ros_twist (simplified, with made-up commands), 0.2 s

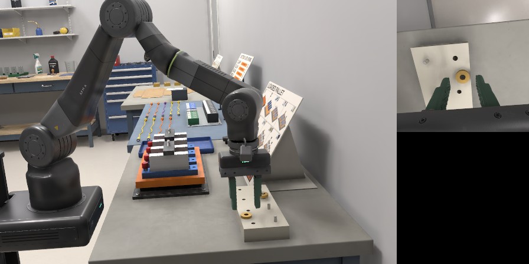R 577 -278 67, 0 0 -100, -100 0 0, 42. Base. Camera 449 -1183 454, 3 97 -23, 100 -4 -6

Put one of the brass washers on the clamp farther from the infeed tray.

twist: {linear: {x: 0.001, y: -0.003, z: -0.057}, angular: {x: 0.00, y: 0.00, z: 0.00}}
gripper: {position: 0.042}
cmd_vel: {linear: {x: 0.000, y: 0.000}, angular: {z: 0.00}}
